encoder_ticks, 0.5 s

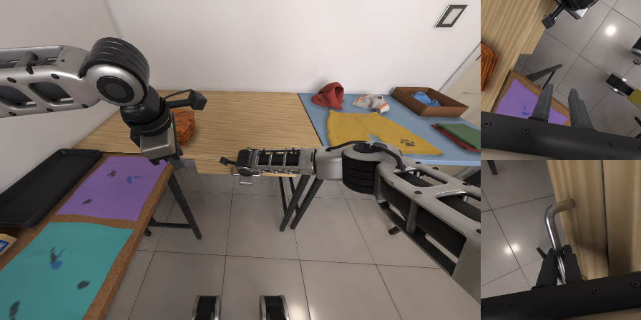R joints 71 8 -106 66 48 -58 -9, 562 -26 720, 47 -3 -88, 88 -5 47, 11. L joints 102 48 -92 125 87 -87 4, 395 148 983, 26 -2 -97, -93 -28 -25, 26. Torso joints 375. Base. Head 0 45. Camera 121 0 1250, 71 0 -71, 0 -100 0
2851,2139,847,2801,2593,1384,1950,11,3214,2589,1005,3473,3033,1057,2096,26,375,0,0,2048,2048,2559

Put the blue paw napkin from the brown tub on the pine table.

2851,2148,845,2828,2582,1374,1969,0,3214,2589,1005,3475,3034,1056,2097,26,375,0,0,2048,2050,2559
